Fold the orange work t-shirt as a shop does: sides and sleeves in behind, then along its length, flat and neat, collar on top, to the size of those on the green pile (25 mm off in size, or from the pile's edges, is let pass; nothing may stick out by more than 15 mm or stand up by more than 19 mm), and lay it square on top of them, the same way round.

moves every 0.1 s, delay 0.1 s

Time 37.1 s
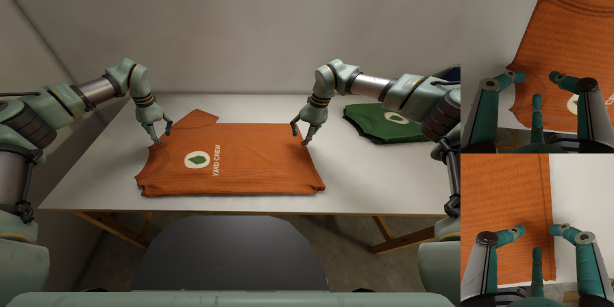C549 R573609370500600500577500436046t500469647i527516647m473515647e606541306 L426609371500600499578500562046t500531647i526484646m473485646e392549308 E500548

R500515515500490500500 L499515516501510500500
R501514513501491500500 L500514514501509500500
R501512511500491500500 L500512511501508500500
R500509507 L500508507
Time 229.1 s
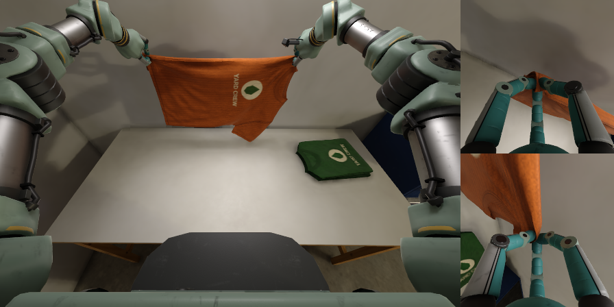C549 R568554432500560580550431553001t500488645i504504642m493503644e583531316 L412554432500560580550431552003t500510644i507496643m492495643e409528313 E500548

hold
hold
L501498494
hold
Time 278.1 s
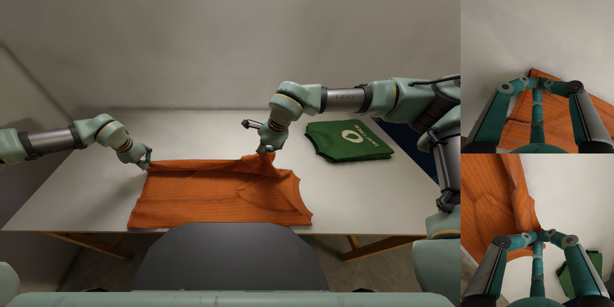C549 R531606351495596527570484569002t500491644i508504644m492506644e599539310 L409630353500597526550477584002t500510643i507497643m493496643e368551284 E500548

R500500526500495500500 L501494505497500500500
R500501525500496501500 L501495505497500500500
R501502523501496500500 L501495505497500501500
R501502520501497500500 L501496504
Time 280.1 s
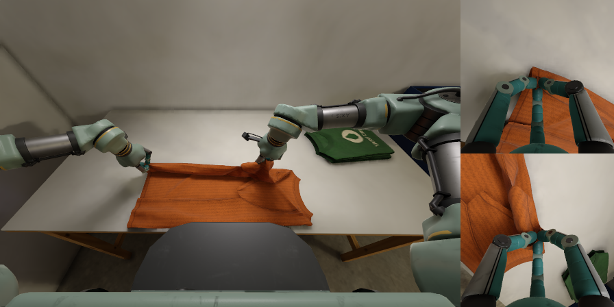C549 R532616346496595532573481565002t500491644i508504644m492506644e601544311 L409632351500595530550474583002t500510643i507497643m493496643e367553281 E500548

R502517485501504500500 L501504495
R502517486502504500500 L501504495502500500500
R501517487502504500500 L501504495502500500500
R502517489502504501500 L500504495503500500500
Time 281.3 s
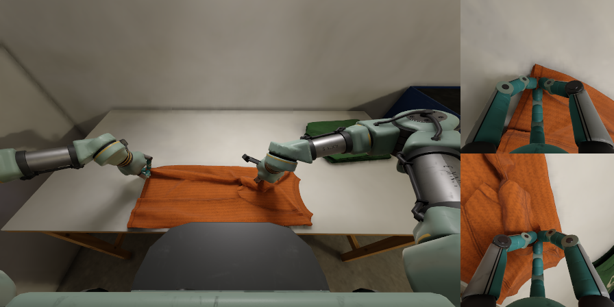C549 R532632337500593537580478555002t500491644i508504644m492506644e600556311 L409637348500593537550468580002t500510643i507497643m493496643e365556278 E500548

hold
hold
hold
R501490500500499500500 L501496500
R501482502499498500500 L501494501499500500500
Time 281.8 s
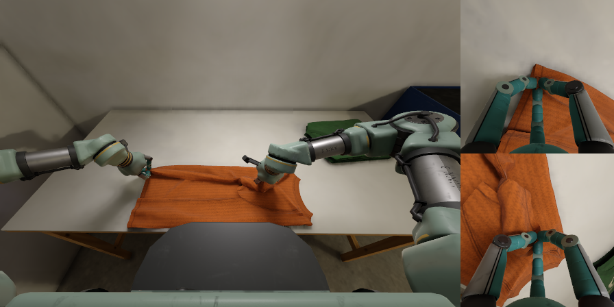C549 R533633337500593537581478555002t500491644i508504644m492506644e599557312 L409638348500593537550468580002t500510643i507497643m493496643e365557278 E500548

R500474505499497501500 L501491502498500500500e505493509
R500471507498496501500 L501490503497500500500
R500470509498496500500 L501490504496500501500
R499469511497496500500 L501490504496500501500
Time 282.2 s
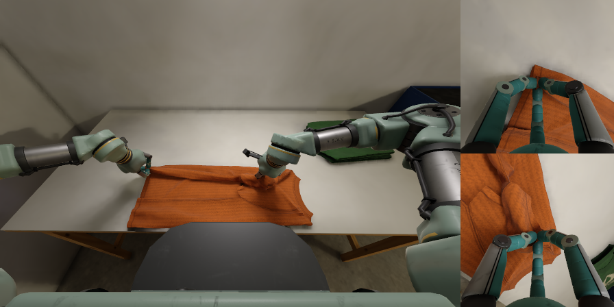C549 R532625339498593536579479558002t500491644i508504644m492506644e601552311 L409635349500594535550470581002t500510643i507497643m493496643e365554279 E500548

R499469513497495500500 L501491505496500500500
R499471516497495500500 L500491505496500500500
R499472518498495500500 L501491506496500500500
R499474520498495500500 L501491506496500500500
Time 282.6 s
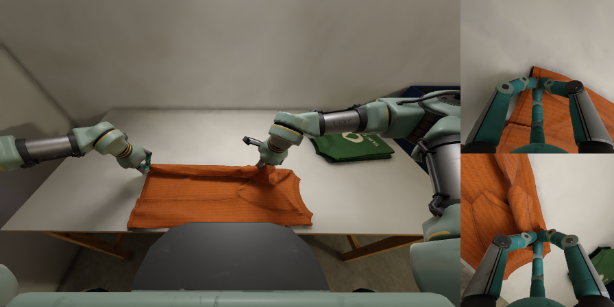C549 R532616344497595532576481563002t500491644i508504644m492506644e601545310 L409633351500595530550474583002t500510643i507497643m493496643e367552281 E500548

R498476523498494501500 L501493506495500500500
R498477527499493501500 L500494507495500500500
R498479531500493501500 L501494509495500500500
R498481535500493501500 L500494510495500500500
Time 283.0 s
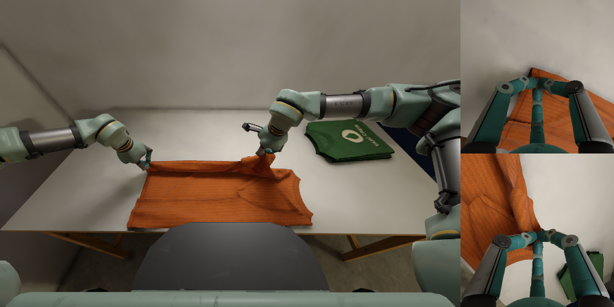C549 R531608352494595530571483568002t500491644i508504644m492506644e600541310 L409631353500597525550479584002t500510643i507497643m493496643e369551284 E500548

R498485537500493501500 L501494511495500500500
R498490538500493501500 L501495511495500500500
R498496538501493501500 L501496511495500501500
R498502538502493501500 L501496511496500501500
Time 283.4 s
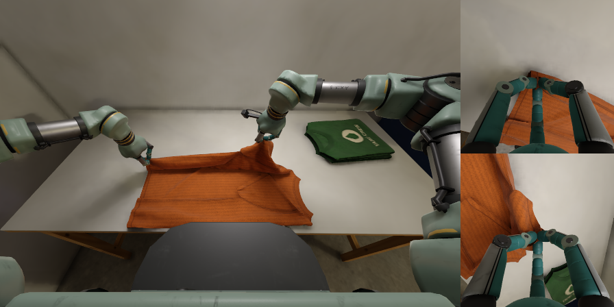C549 R530604364491595529566484574002t500491644i508504644m492506644e597539312 L409630357500598519550484585002t500510643i507497643m493496643e372550288 E500548

R498507537502494501500 L501497510496500500500
R498511537502494501500 L501497510496500500500
R498514536502494501500t500517489 L501499509496500500500
R498516535502494501500 L501500509496500500500
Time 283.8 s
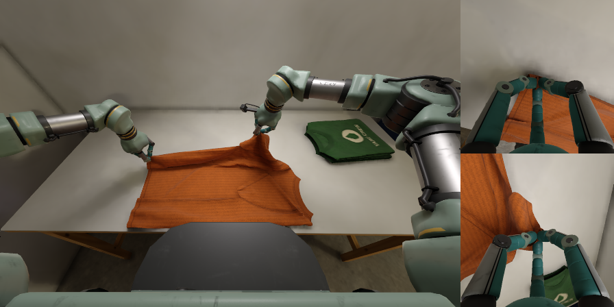C549 R529607377488595530560483578002t500491644i508504644m492505644e592542315 L409629360500599514550488586002t500510643i507497643m493496643e375549293 E500548

R498517532502495501500 L501501509
R499518529502496501500 L501501509498500500500
R499519525502497501500 L501502508498500500500
R499520524503497502500 L501503507497500500500
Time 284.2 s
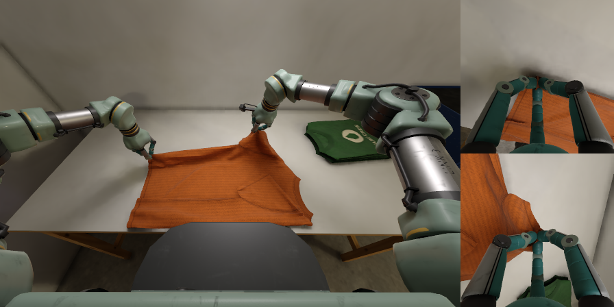C549 R528613388485594530556483581002t500491644i508504644m492505644e586547318 L409630363500599511550491586002t500510643i507497643m493496643e378549296 E500548

R499521521503497502500 L501503507
R500522520 L500504507498500501500
R500522517502498501500 L501504506498500500500
R500522516502498501500 L501504505498500500500
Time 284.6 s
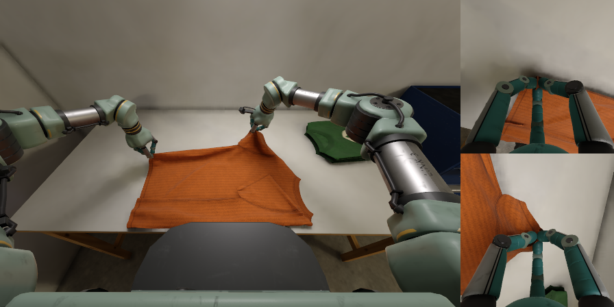C549 R527620395482593532554482582002t500491644i508504644m492505644e581553320 L409632366500600508550493586002t500510643i507497643m493496643e381550299 E500548

R500521514502498501500 L500504505498500500500
R500520511502498501500 L501503504
R500513507 L501502502
hold
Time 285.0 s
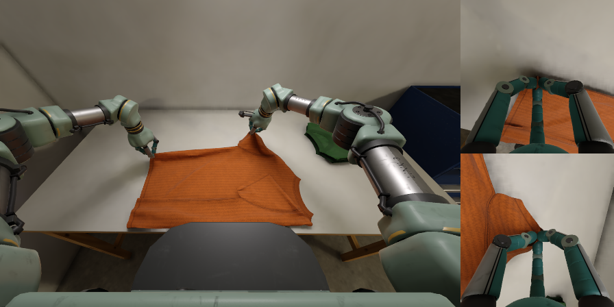C549 R527627400481592533552481583002t500491644i508504644m492505644e576559321 L409633368500600506550495586002t500510643i507497643m493496643e384552301 E500548

hold
L501498499
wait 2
R502495495 L501497498
R503492491500501500500 L501496496
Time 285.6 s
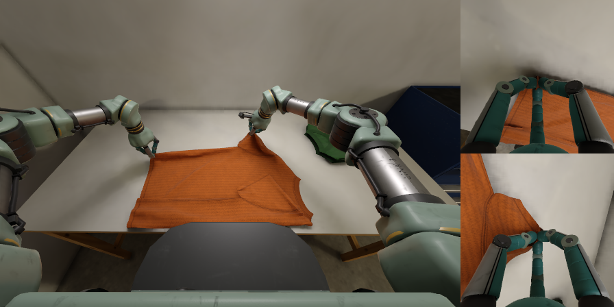C549 R527629401480592534552480583002t500491644i508504644m492505644e575561321 L409634368500600506550495586002t500510643i507497643m493496643e385552302 E500548

R504488488 L501494495
R504486486499501499500 L501494494501500500500
R503485486499501499500 L501494494
R503486485499501499500 L500494494502500500500
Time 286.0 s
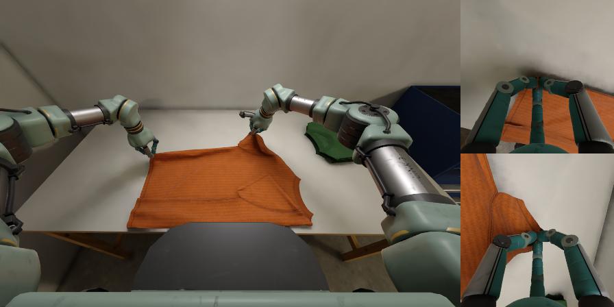C549 R528625398481592534552481583002t500491644i508504644m492505644e578558320 L410633367500600506550495586002t500510643i507497643m493496643e384551301 E500548

R504486484 L500494494
R504486483499501499500 L500494494
R504486482499501499500 L501494494501500500500
R503486481499502499500 L501494493
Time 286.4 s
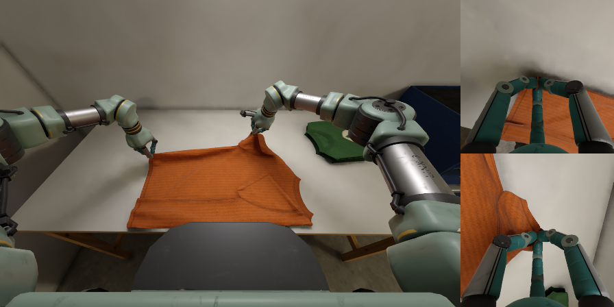C549 R529621393483593533553481582002t500491644i508504644m492505644e583555319 L409631365500600507550494586002t500510643i507497643m493496643e382550299 E500548

R503486480499502499500 L501494492502500500500
R503487480 L501495492
R503487479498501499500 L501495492502500500500
R504488478498502499500 L501496492502500500500
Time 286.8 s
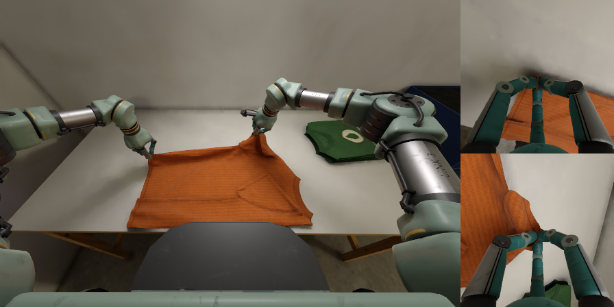C549 R529617387484593533554481582002t500491644i508504644m492505644e587551317 L409630363500600509550492586002t500510643i507497643m493496643e380549297 E500548

R504487477498502499500 L501496492503500500500
R504487475499502499500 L501496491503500500500
R504487474499502499500 L501496490503500500500
R503487474499502499500 L500496490503500500500
